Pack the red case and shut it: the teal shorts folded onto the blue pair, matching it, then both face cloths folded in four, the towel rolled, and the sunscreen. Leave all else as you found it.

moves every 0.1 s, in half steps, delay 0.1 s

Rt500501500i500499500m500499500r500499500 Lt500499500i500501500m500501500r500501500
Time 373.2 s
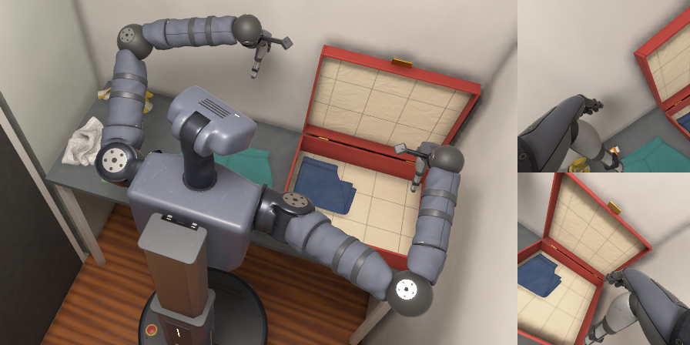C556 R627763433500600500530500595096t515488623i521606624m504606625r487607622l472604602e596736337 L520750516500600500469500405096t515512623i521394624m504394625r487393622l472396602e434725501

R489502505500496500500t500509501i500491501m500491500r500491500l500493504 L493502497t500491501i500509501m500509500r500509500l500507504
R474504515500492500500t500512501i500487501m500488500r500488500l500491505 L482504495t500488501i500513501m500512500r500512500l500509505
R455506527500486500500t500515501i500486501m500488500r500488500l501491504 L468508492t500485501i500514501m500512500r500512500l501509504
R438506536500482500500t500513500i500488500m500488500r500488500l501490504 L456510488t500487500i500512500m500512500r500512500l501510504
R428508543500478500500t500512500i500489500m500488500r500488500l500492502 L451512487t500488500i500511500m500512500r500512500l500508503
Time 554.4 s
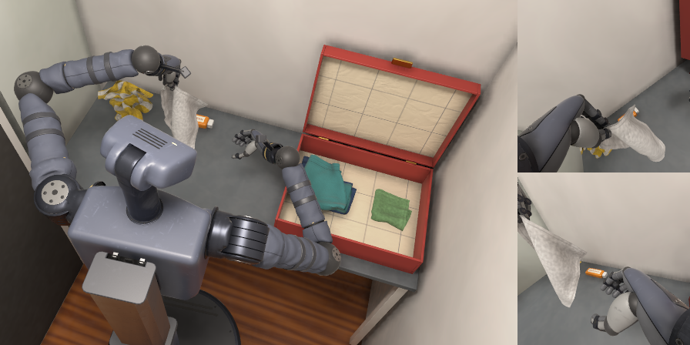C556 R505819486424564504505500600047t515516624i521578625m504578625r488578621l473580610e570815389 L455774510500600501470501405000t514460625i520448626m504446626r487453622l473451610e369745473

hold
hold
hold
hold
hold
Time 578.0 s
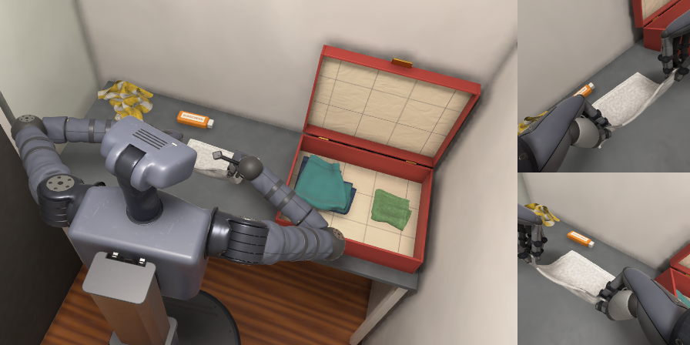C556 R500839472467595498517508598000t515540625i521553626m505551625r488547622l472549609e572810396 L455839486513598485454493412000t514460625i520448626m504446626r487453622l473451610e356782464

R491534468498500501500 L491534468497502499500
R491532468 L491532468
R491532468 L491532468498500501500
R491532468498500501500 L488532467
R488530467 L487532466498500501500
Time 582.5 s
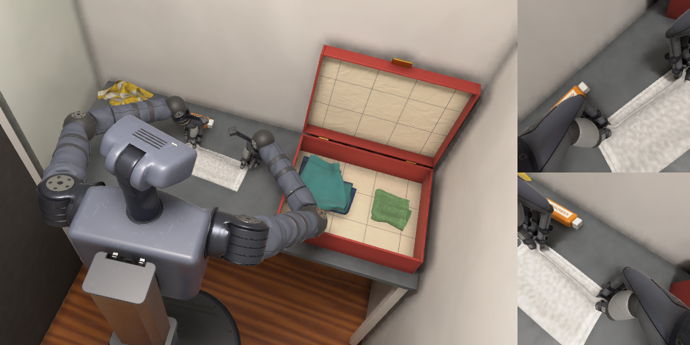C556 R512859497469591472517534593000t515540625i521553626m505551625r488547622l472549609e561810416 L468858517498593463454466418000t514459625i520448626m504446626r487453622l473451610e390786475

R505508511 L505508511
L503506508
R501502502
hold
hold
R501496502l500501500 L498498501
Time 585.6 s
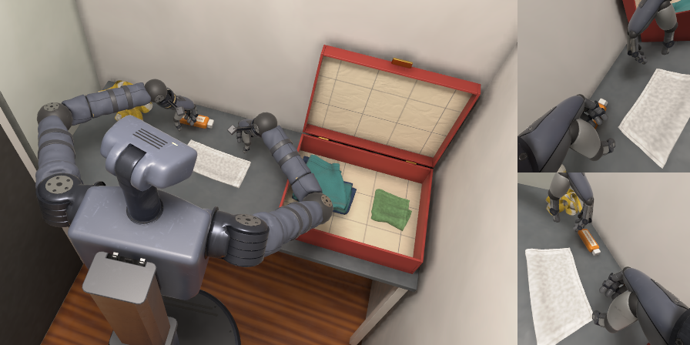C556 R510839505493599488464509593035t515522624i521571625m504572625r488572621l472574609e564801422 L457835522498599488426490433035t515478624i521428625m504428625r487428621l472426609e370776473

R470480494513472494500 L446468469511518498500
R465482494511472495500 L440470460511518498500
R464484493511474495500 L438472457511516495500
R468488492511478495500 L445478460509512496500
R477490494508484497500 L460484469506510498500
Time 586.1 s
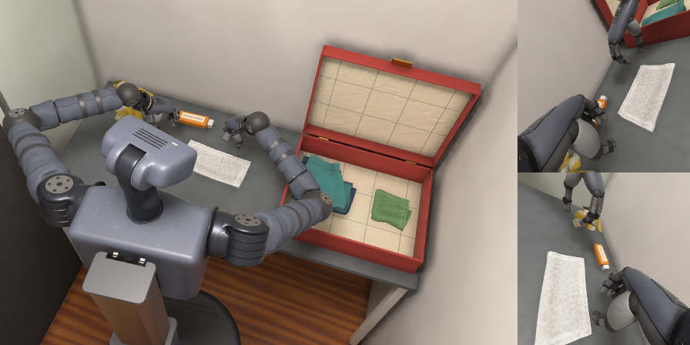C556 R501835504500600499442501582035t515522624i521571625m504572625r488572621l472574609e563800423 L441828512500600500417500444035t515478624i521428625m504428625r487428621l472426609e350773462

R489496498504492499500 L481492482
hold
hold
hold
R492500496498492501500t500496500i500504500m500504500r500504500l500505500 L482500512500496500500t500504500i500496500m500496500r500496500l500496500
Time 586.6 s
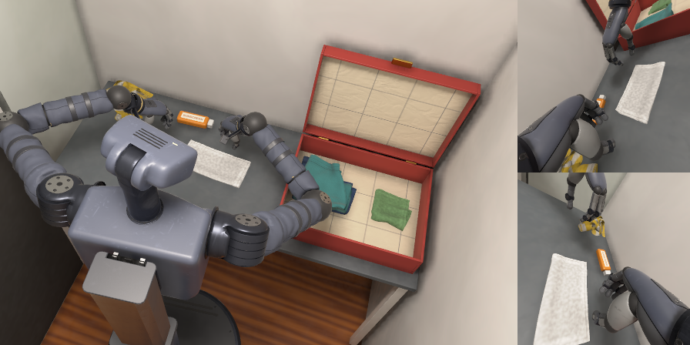C556 R500834504500600501439500579035t515522624i521571625m504572625r488572621l472574609e563800424 L439827510500600500416500446035t515478624i521428625m504428625r487428621l472426609e348772460

R483504492498484501500t500489500i500511500m500511500r500511500l500512500 L463500527500488500500t500506500i500494500m500494500r500494500l500494500
R475510490498478501500t500489500i500511500 L445500541499482498500e480490484
R471518488498472501500 L433500551499478498500l500497500e479490483
R471526488498468501500 L427500553500476500500e483492485
R473530489499468503500 L429500549500474500500e482492483
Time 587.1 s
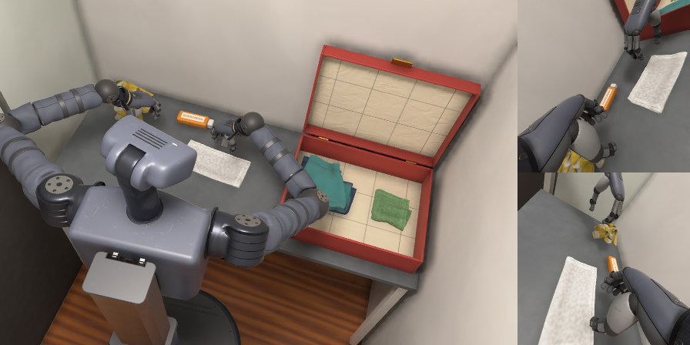C556 R493838501499600499423500564057t515511624i521583625m504582625r488583621l472586609e561801426 L424827521501600500426500433046t515484624i521422625m504422625r487422621l472420609e343770456

R476536489499468503500 L433500547500474500500
R479540490499468503500 L436500545501476502500
R483544492497468502500 L436500545501474502500
R487548494497472502500 L438500543500474500500
R489554495498482501500 L440500540500472500500
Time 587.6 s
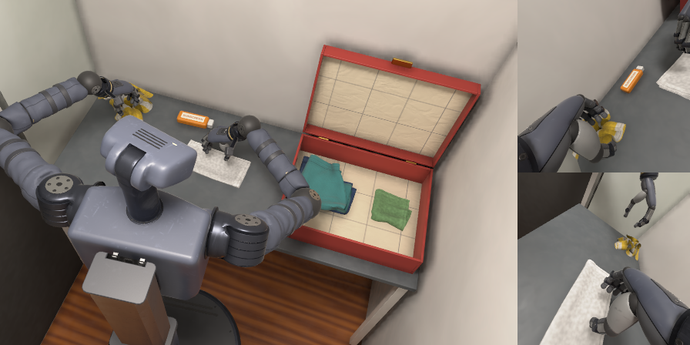C556 R488849498498600497408499539058t515511624i521583625m504583625r488583621l472586609e555805428 L406827533501600500444500417047t515484624i521422625m504422625r487422621l472420609e340769453

R491560494500492500500 L444500535500472500500
R495554496 L455500527500476500500
R496542498 L469500518501482502500
R499522498 L487500509501490502500
R500506500 L497500502
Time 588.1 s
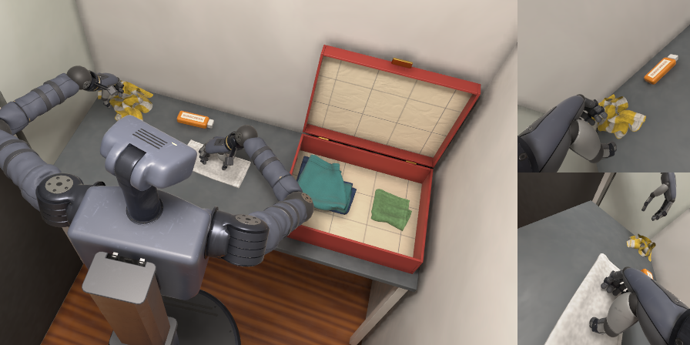C556 R486861497498600496406499535058t515511624i521583625m504583625r488583621l472586609e552809426 L395827539500600500461500408047t515484624i521422625m504422625r487422621l472420609e339769452

hold
hold
R500502500
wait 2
R502504499
hold
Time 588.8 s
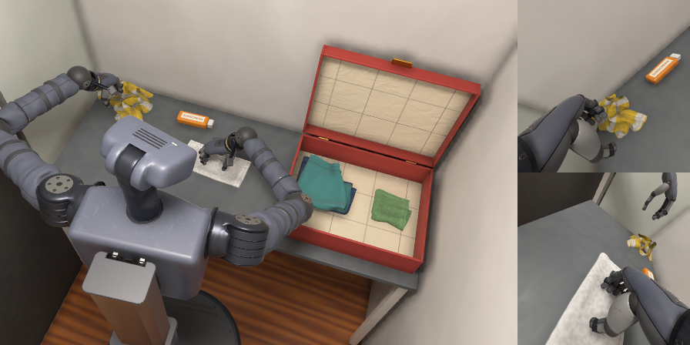C556 R486862497498600497406499535058t515511624i521583625m504583625r488583621l472586609e551809426 L395827539500600500461500408047t515484624i521422625m504422625r487422621l472420609e339769452

hold
R500504500
hold
hold
R500504500
Rm501501501
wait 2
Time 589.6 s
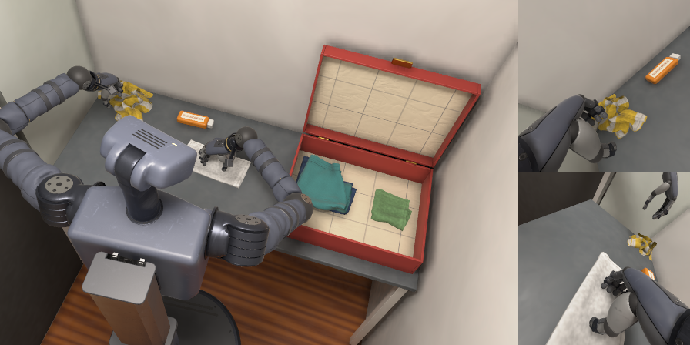C556 R486862498498600497407499536058t515510624i521583625m504583625r488583621l472586609e551810426 L395827539500600500461500408047t515484624i521422625m504422625r487422621l472420609e339769452

hold
Rt500505500i500494500m500495500r500495500l500494500
hold
Rt500505500m500495500r500495500l500494500
Rt500505500i500495500m500495500r500495500l500494500
R502506499i500495500m500495500r500495500l500494500
Rt500504500m500495500r500495500l500494500
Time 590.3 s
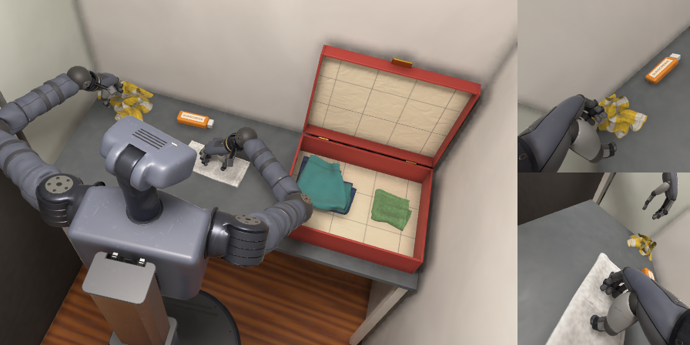C556 R486862498498600497407499535047t515515624i521576625m504577625r488576621l472576609e551810426 L395827539500600500461500408047t515484624i521422625m504422625r487422621l472420609e339769452

R502504499t500505500i500496500m500495500r500495500l500494500
Ri500496500m500495500r500495500l500494500
Rt500505500i500496500m500495500r500495500l501495500
Rt500505500i500496500m500495500r500495500l501495500
Rt500505500i500496500m500495500r500495500l500495500
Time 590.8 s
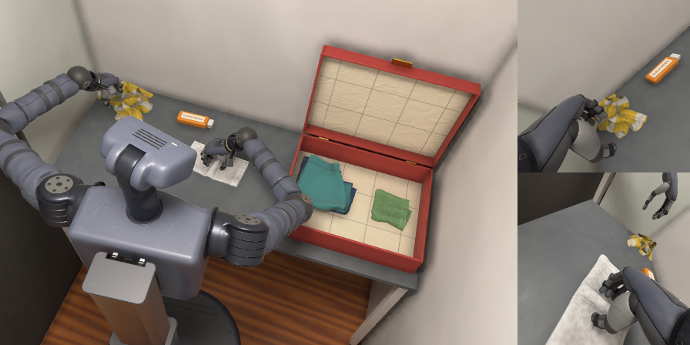C556 R486862497498600497406499535035t515520625i521570625m504569625r488568621l473567609e551810426 L395827539500600500461500408047t515484624i521422625m504422625r487422621l472420609e339769452

Rt500506500i500496500m500495500r500495500l500495500
R500506500t500506500i500496500m500495500r500495500l500495500
Rt500507500i500496500m500495500r500495500l500495500
Rt500507499i500496500m500495500r500495500l500495500
R502504499t500507499i500495500m500495500r500495500l500495500
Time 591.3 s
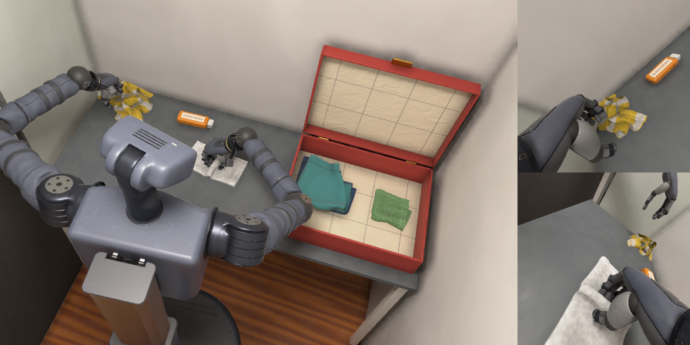C556 R486862498498600497407499535023t515526625i521565625m504562625r488561622l472559609e551810426 L395827539500600500461500408047t515484624i521422625m504422625r487422621l472420609e339769452

Rt500507499i500495500m500495500r500495500l500495500
Ri500494500m500494500r500495500l500495500
Rt500506500i500494500m500494500r500495500l500495500
Rt500501500i500494500m500493499r500495500l500495500
Ri500493500m500497499r500494500
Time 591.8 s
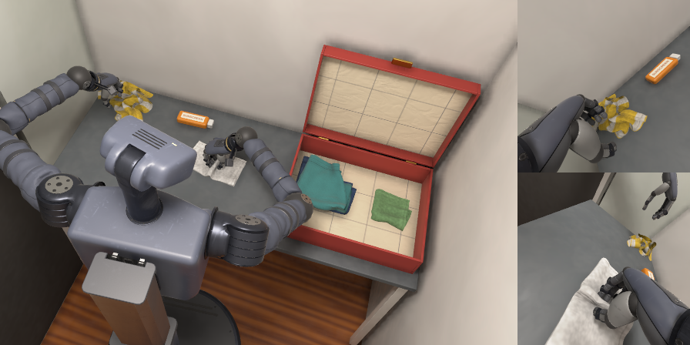C556 R486862498497600497406499535015t515528625i521558626m504557627r488553622l472551609e551810426 L395827539500600500461500408047t515484624i521422625m504422625r487422621l472420609e339769452

Ri500492499r500494500
R502506499i500491498
Rt500505499r500498499l501501500
Rt501518496i499491497m500495498
Rt502530490i498486494m500492496
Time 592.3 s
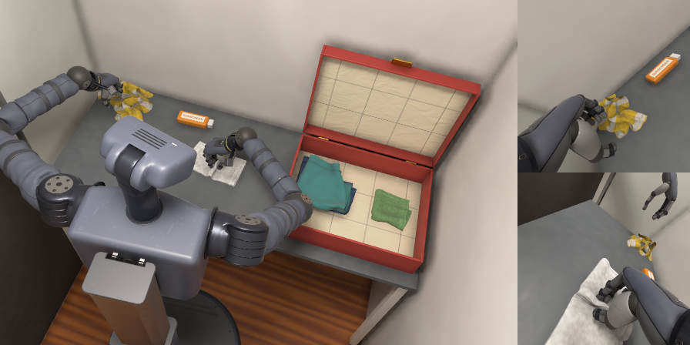C556 R486862498498600497406499535014t515526625i522553626m504556626r487548622l472550609e551810426 L395827539500600500461500408047t515484624i521422625m504422625r487422621l472420609e339769452

Rt503538484i498481491m500490495r500499500l500499500
Rt503535485i498481491m500491496r500498500
hold
Ri500480491m501491496
Rt503534485
R502506499500500500500i499479491m501490496
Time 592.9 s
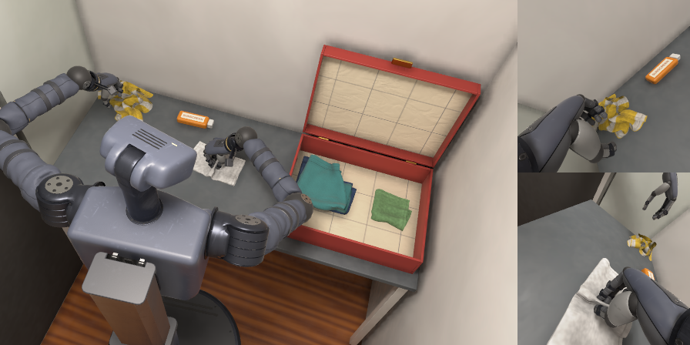C556 R486862497498600497406499535005t516533624i520552626m504553625r487549623l473549609e551810426 L395827539500600500461500408047t515484624i521422625m504422625r487422621l472420609e339769452

hold
Rt503535485
Rt503536484i498479490m501490495
R503506501
hold
Rm501490495
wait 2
R502504499
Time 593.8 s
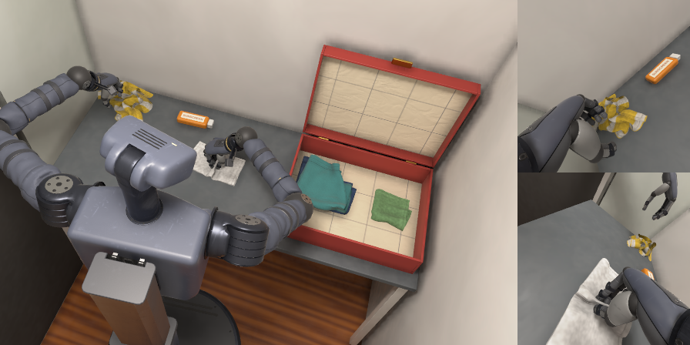C556 R486862497498600497406499535005t517532625i522551626m503552625r487549623l473549609e551810426 L395827539500600500461500408047t515484624i521422625m504422625r487422621l472420609e339769452

hold
R502506499
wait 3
R501490502
R503474501
R503456501
R502442499
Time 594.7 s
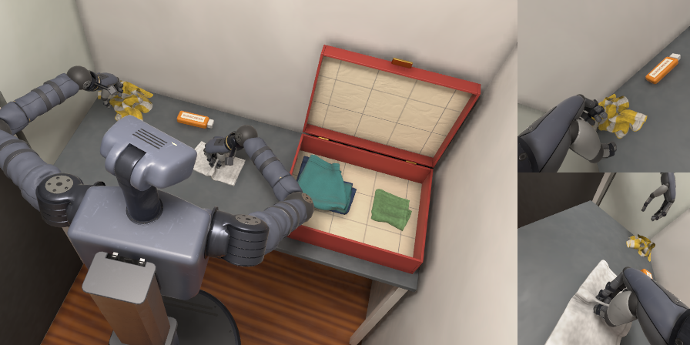C556 R486859498498600497406499535005t517533625i522551626m503552625r487549623l473549609e552809426 L395827539500600500461500408047t515484624i521422625m504422625r487422621l472420609e339769452

R502436499
R503438498
R506438498
R508440497
R511440495502498499500
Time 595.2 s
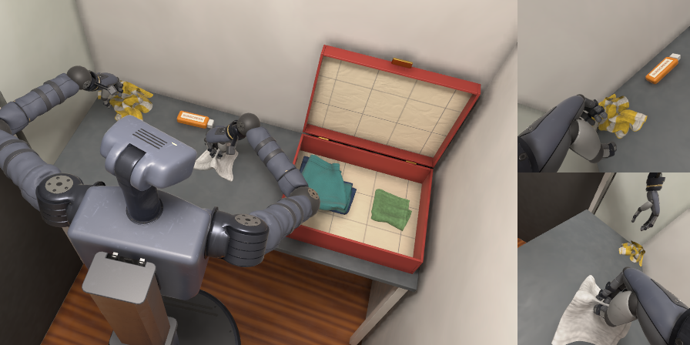C556 R488841497498600497406499535004t517533625i522551626m503552625r487549623l473549609e557802429 L395827539500600500461500408047t515484624i521422625m504422625r487422621l472420609e339769452

R516442492
R522442490502498499500
R527444487
R531446485501500497500
R531448485501500497500
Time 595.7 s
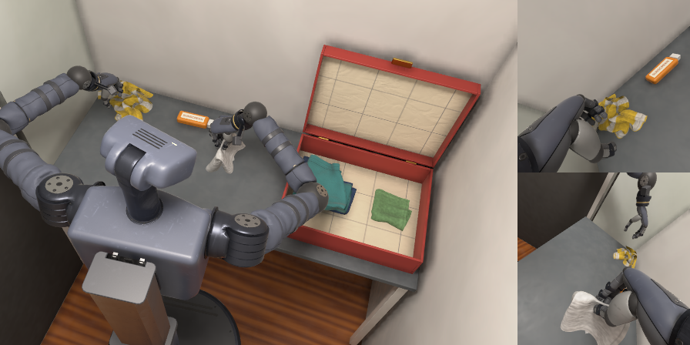C556 R493826495499600499406499534004t517533625i522551626m503552625r487549623l473549609e563796428 L395827539500600500461500408047t515484624i521422625m504422625r487422621l472420609e339769452

R527458487502498499500
R521470491
R511486495
R503494498
hold
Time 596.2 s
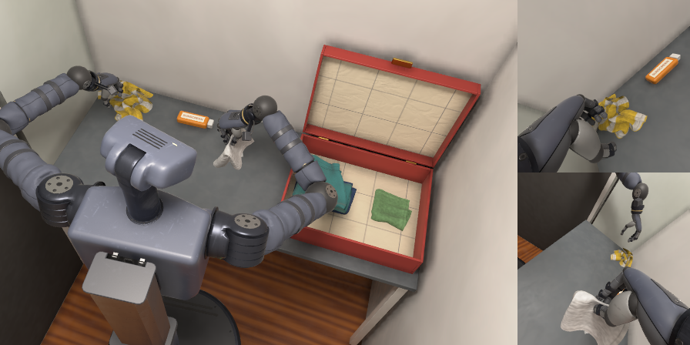C556 R499817492500600500406500533004t517533625i522551626m503552625r487549623l473549609e566793426 L396827539500600500461500408047t515484624i521422625m504422625r487422621l472420609e339769452

R500500500
hold
R507498496499500498500
R521492488e517488489
R539486479501500497500
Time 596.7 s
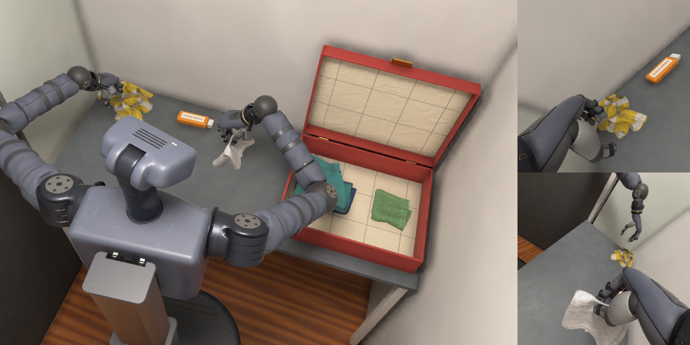C556 R500817491500600499406500533004t517533625i522551626m503552625r487549623l473549609e568792425 L395827539500600500461500408047t515484624i521422625m504422625r487422621l472420609e339769452

R556480468499500496500
R566476462497498495500
R570474461497498495500
R571478463498498494500
R571480463498498494500
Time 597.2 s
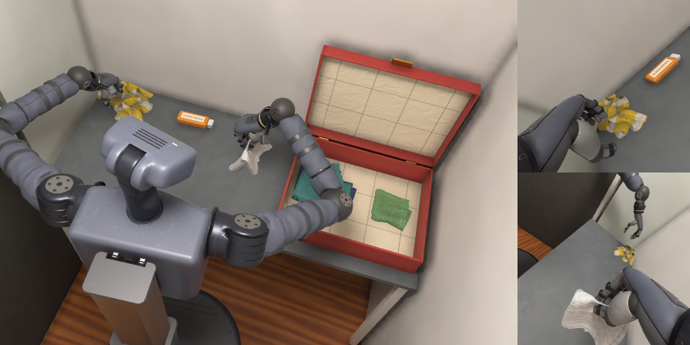C556 R517811482504600498406505533004t517532625i522551626m503552625r487549623l473549609e578787414 L396827539500600500461500408047t515484624i521422625m504422625r487422621l472420609e339769452

R570480461
R570482461497500495500
R571484463498500494500
R570486464498498494500
R570488464497498495500
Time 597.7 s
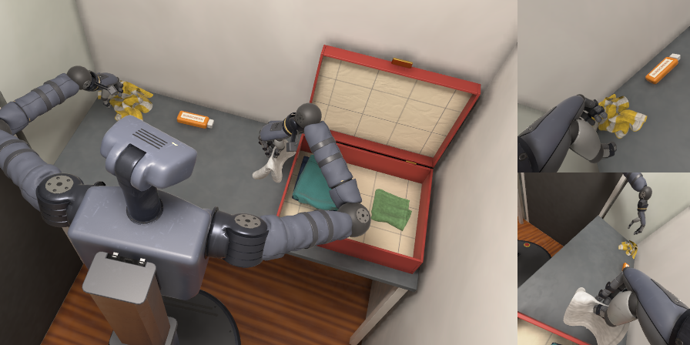C556 R536806472509600498406509532004t517532625i522551626m503552625r487548623l473549609e587781400 L396827539500600500461500408047t515484624i521422625m504422625r487422621l472420609e339769452

R571492463497498495500
R571494463498498494500
R573496462498500494500
R573500462497500495500
R573500462496500493500m502490496
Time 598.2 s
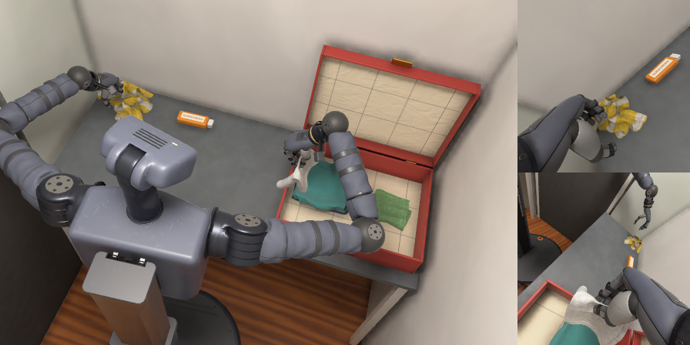C556 R556804461514599496406514531004t517532625i522551626m503552625r487548622l473549609e591774385 L395827539500600500461500408047t515484624i521422625m504422625r487422621l472420609e339769452

R574502463497500492500
R576502462498498494500
R576504459497498492500
R576502459497500492500
R576502459497500495500
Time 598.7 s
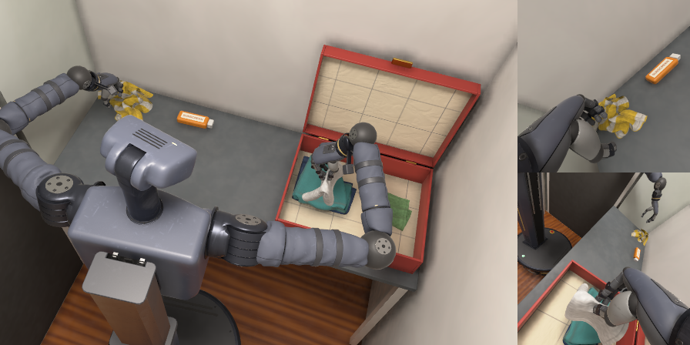C556 R577805451520598494407521529004t517532625i522550626m505551625r487548622l473549609e593766372 L396827539500600500461500408047t515484624i521422625m504422625r487422621l472420609e339769452

R576504459497500495500
R575506460497500492500
R576506462497498492500
R574506463497498492500
R572508464497500492500
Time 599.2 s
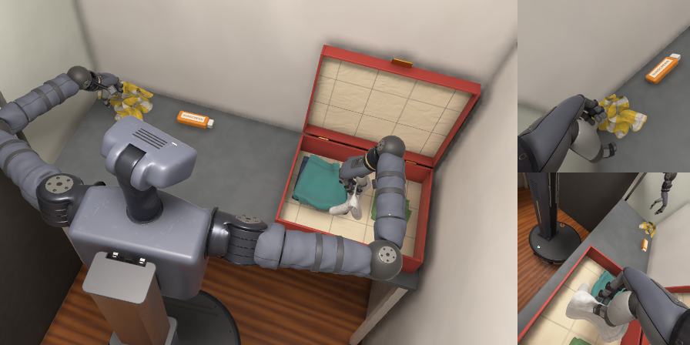C556 R598806440525596492408526528004t517532625i522550626m505551625r487548622l473549609e593759365 L395827539500600500461500408047t515484624i521422625m504422625r487422621l472420609e339769452

R572510464497500492500
R569508467497500492500
R567510470497500492500m500491495
R565510472497500492500
R562516474497498492500
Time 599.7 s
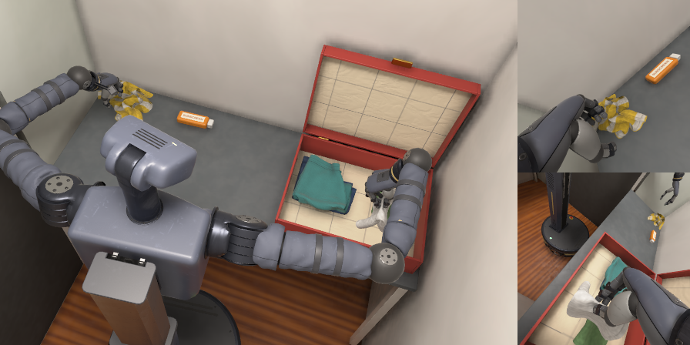C556 R618808431531594490410533528004t517532625i522550626m504551625r487548622l473549609e592758363 L395827539500600500461500408047t515484624i521422625m504422625r487422621l472420609e339769452

R558528476497498492500
R556544480497500492500
R554558481497500492500
R547562484498500494500
R534550487498500494500
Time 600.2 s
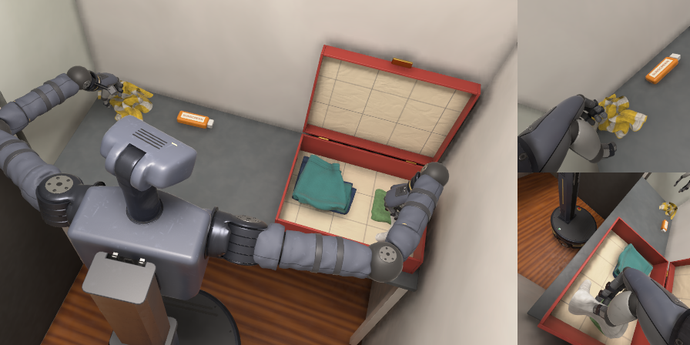C556 R634820424537592488412539526004t517532625i522550626m504551625r487548622l473549609e593762366 L395827539500600500461500408047t515484624i521422625m504422625r487422621l472420609e339769452

R522532493
R509514496
hold
R500498500499500498500
R500498500
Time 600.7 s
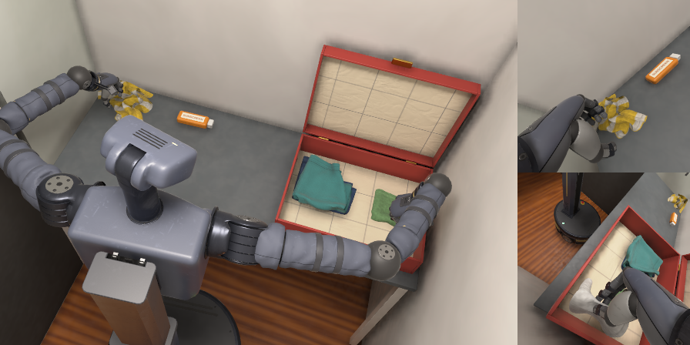C556 R638826423539591488412541526004t517531625i522550626m504550625r487548622l473549609e593763367 L395827539500600500461500408047t515484624i521422625m504422625r487422621l472420609e339769452

hold
hold
hold
hold
hold
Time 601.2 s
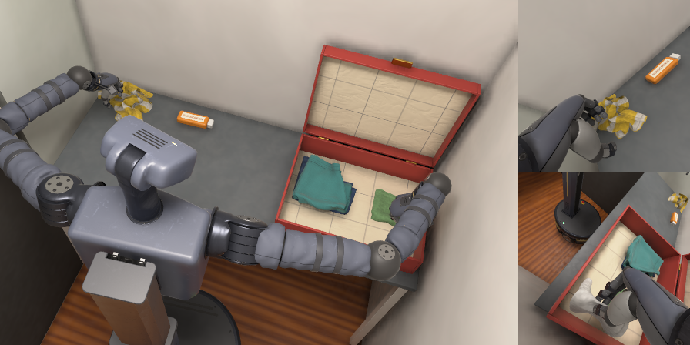C556 R638826423539591487413541526004t517531625i522550626m504550625r487548622l473549609e593763367 L396827539500600500461500408047t515484624i521422625m504422625r487422621l472420609e339769452

hold
hold
hold
R501508502
R503516501
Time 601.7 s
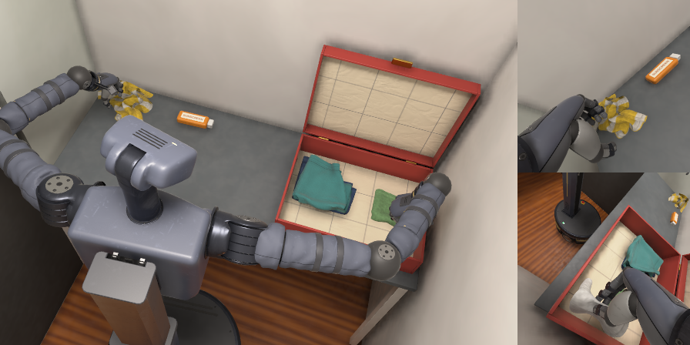C556 R638826423539591487413541526004t517531625i522550626m504550625r487548622l473549609e593764367 L396827539500600500461500408047t515484624i521422625m504422625r487422621l472420609e339769452

R506524501
R506528501
R504530502
R501528502502500499500
R494522502
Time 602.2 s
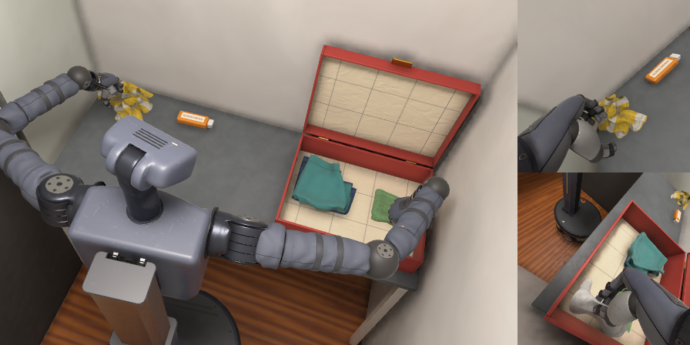C556 R639833424539591488413541526004t517531625i522550626m504550625r487548622l473549609e593767369 L396827539500600500461500408047t515484624i521422625m504422625r487422621l472420609e339769452

R486518504
R478516507500500500500
R472516509
R469514508
R469512508
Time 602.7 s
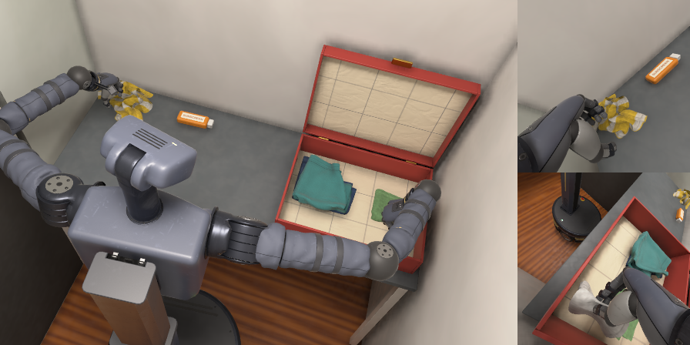C556 R634838425539591488413541526004t517531625i522550626m504550625r487548622l473549609e593766367 L396827539500600500461500408047t515484624i521422625m504422625r487422621l472420609e339769452

R472512509
R474512508
R473510510
R473510510
R472512509
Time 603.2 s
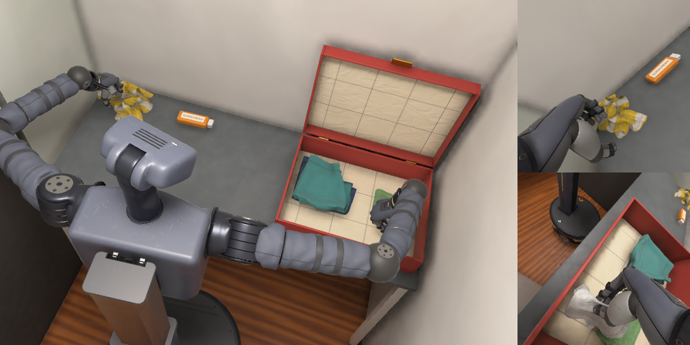C556 R626841428539591488413541526004t517532625i522550626m504550625r487548622l473549609e593765366 L396827539500600500461500408047t515484624i521422625m504422625r487422621l472420609e339769452

R474514508
R474514508
R474516508
R477516508
R477516508
